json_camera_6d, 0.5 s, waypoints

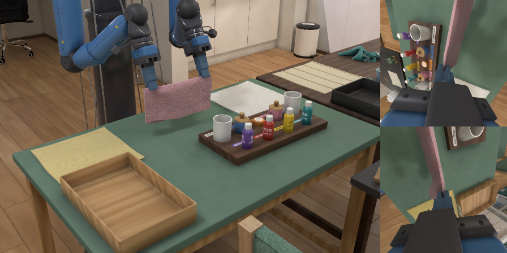R -121 -127 1382, 21 97 14, 51 2 -86, 5. L 47 -177 1481, 25 96 9, -49 5 87, 5. Base. Camera 1458, -1 -89 -46
{"right": {"position": [-0.121, -0.127, 1.382], "rotation": [0.835, -0.251, 0.489, 0.510, 0.021, -0.860], "gripper": 0.005}, "left": {"position": [0.047, -0.177, 1.481], "rotation": [-0.834, 0.259, -0.487, -0.493, 0.048, 0.869], "gripper": 0.005}, "base": [0.000, 0.000, 0.000]}

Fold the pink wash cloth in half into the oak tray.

{"right": {"position": [-0.122, -0.127, 1.381], "rotation": [0.835, -0.253, 0.488, 0.509, 0.020, -0.861], "gripper": 0.006}, "left": {"position": [0.047, -0.177, 1.480], "rotation": [-0.834, 0.261, -0.486, -0.492, 0.048, 0.869], "gripper": 0.005}, "base": [0.001, -0.017, -0.217]}
